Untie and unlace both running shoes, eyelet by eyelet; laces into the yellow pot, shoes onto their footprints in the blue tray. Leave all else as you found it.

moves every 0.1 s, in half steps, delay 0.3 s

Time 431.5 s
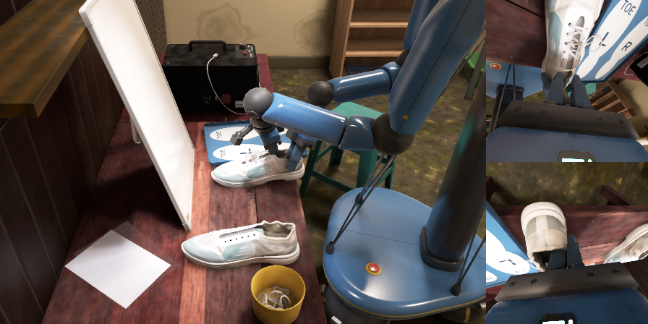C537 R534695501466589470534482408009e627633549 L521680503521587544468464587019e584632451

L500508500500500500491
L498524499
L496534499
L491532498
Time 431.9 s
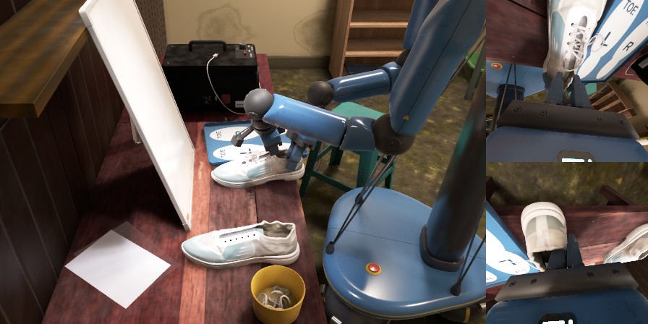C537 R534695501466589470534482408009e627633549 L521680503521587544468464588019e584632451

L484524496
L477516494
L476510495
L476508495
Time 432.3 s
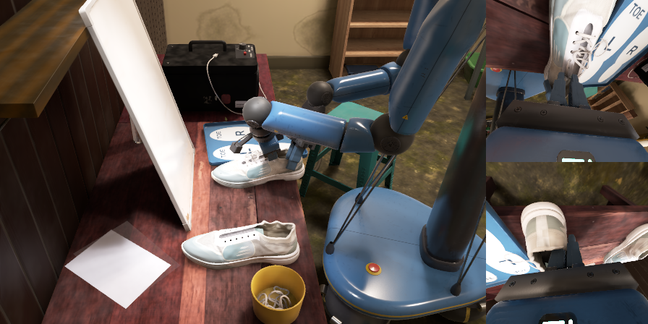C537 R534695501466589470534482408009e627633549 L519687503521587544468464588010e582632452

L482506495
L491506498
L498506501
hold
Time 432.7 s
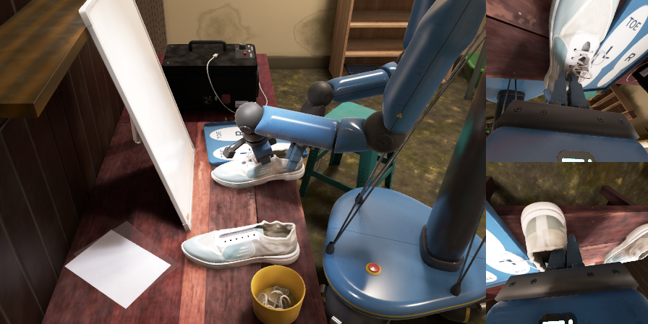C537 R534695501466589470534482408009e627633549 L514689502521587544468464588010e578631452

hold
L500504500498500501495
L500504500498500501495
L500504500500500500495
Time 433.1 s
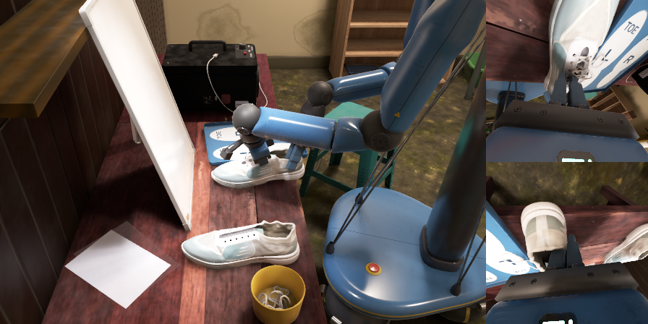C537 R534695501466589470534482408009e627633549 L514689502521587544468464587010e578631452

hold
hold
hold
hold
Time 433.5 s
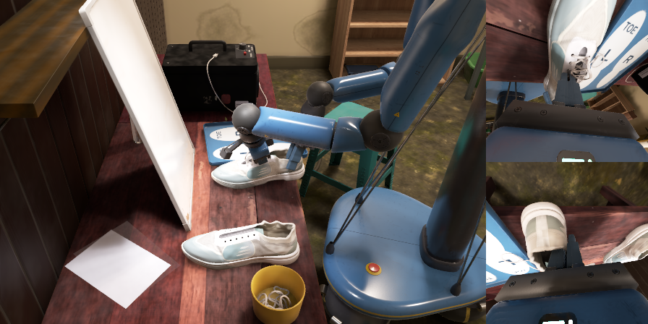C537 R534695501466589470534482408009e627633549 L514689502521587544468464587002e577631453

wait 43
L502494499
L504474501
L497452511496500501500
L484434525492502502500
L477424534491502505500
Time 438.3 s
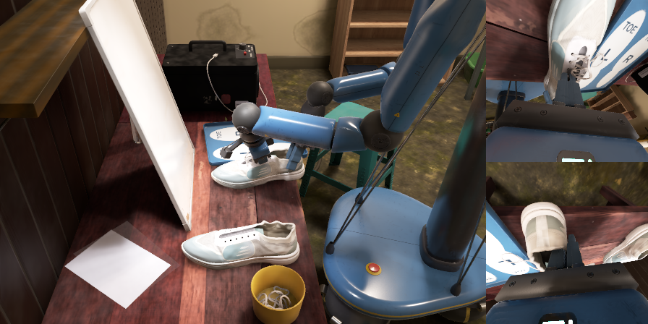C537 R534695501466589470534482408009e627633549 L514686502521587544468464588002e578631452

L471422538489502505500
L472422539489502505500
L472420539489502505500
L471422538492500509500
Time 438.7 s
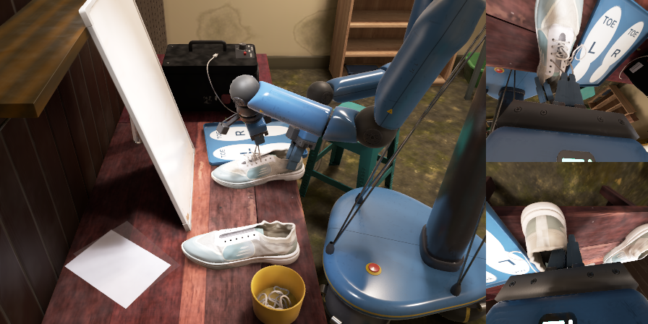C537 R534695501466589470534482408009e627633549 L509668510518591536470470591002e572629457

L471426538498498515500
L476436532501496518500
L484452523502496514500
L492470502503498512500
